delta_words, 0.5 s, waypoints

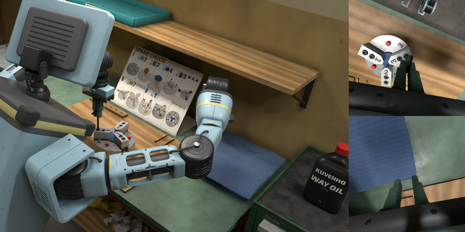R 204 732 1118, 0 100 -1, -65 0 -76, 22. L -207 712 1189, -2 100 -2, -86 0 52, 6. Base. Camera 893, 6 50 86, 99 -11 0

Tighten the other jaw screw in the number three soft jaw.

R right 0 L left 1 down 1 away 2 cw 33 close 6 B500500500
